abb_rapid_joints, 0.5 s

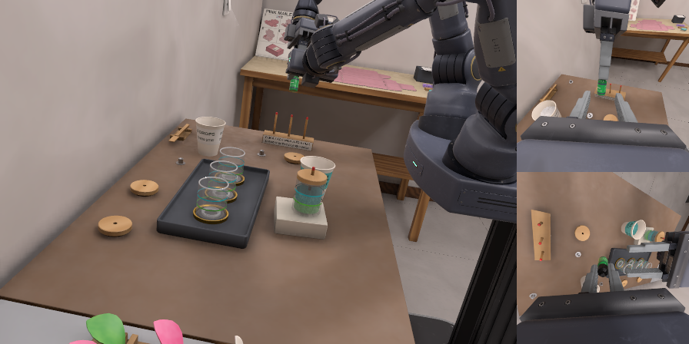R joints -39 38 -44 89 38 66 150, 502 -65 240, 0 48 -88, -26 85 46, 18. L joints 23 36 35 109 42 30 -117, 486 5 238, 22 -86 -47, -98 -19 -10, 45. Torso joints 556. Base. Camera 485 1176 462, 6 -92 -39, -99 -12 12
T_ROB_R: MoveAbsJ [-39.4,38.4,-44.2,88.9,37.9,66.4,149.9], vmax, fine, tool0;
T_ROB_R: g_MoveTo 17.9;
T_ROB_L: MoveAbsJ [22.8,35.7,34.8,108.6,42.3,29.8,-116.7], vmax, fine, tool0;
T_ROB_L: g_MoveTo 45.3;
Set_torso [555.7];
Set_base [0.0,0.0,0.0];

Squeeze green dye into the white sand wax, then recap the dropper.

T_ROB_R: g_MoveTo 10.1;
T_ROB_L: MoveAbsJ [23.7,36.5,36.3,109.5,43.6,27.2,-118.6], vmax, fine, tool0;
